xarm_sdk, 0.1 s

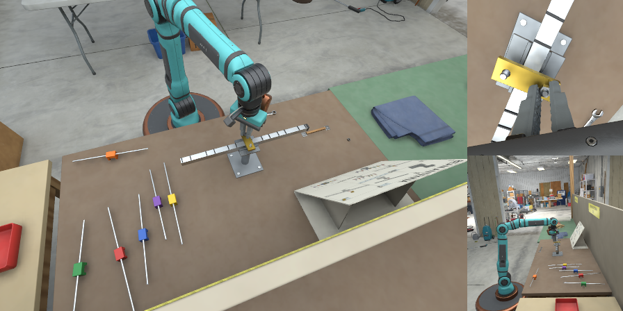R 668 98 168, 0 0 -100, -85 -53 0, 12. Camera 1066 -164 788, -46 25 -85, 44 90 3
arm.set_servo_cartesian([668.2, 97.9, 168.3, -179.9, 0.1, -58.3])
arm.set_gripper_position(94)

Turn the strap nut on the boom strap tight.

arm.set_servo_cartesian([668.5, 97.6, 168.0, -179.9, 0.0, -94.8])
arm.set_gripper_position(1)
